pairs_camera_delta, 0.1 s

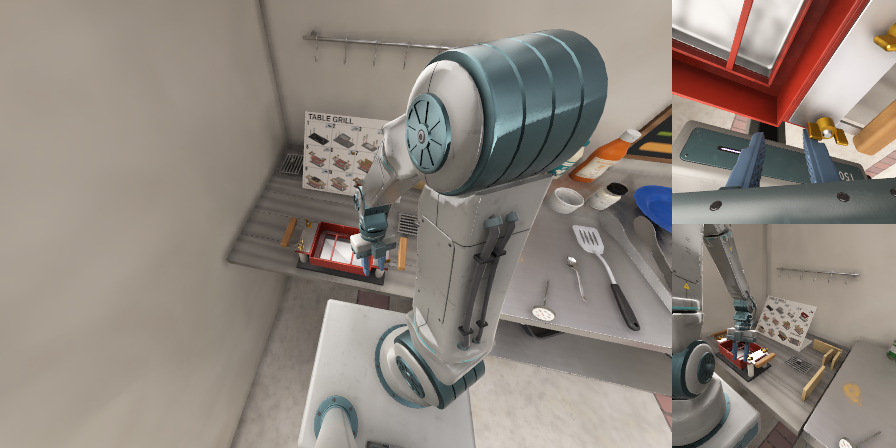R 109 127 645, 11 82 56, 95 -25 18, 36. Base. Camera 717, 0 -57 -82

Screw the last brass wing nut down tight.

position x=-7 y=-22 z=+16 rotation rx=+0.1 ry=-0.3 rz=+0.1 grip=-1 | base forward=+0 left=+0 turn_left=+0.0
